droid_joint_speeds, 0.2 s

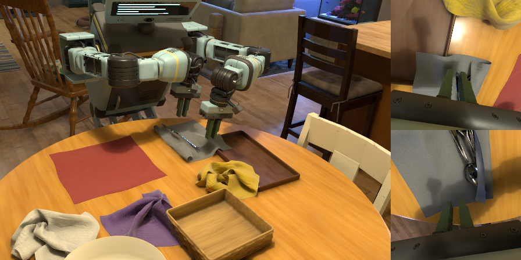R joints 133 -4 -93 106 100 -93 110, 335 66 64, 0 -17 -99, -1 -99 17, 14. L joints 126 26 -88 91 95 -83 65, 550 66 72, 0 -17 -98, -1 -98 17, 14. Torso joints 289. Base. Camera 1532 -611 717, -75 47 -47, 51 86 5

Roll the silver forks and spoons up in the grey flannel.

[-0.02, 0.26, 0.02, 0.32, -0.08, 0.11, 0.07, 0.91, 0.10, -0.19, -0.15, 0.02, 0.00, 0.00, 0.20, 0.51, 0.004, 0.000, 0.000, 0.00]
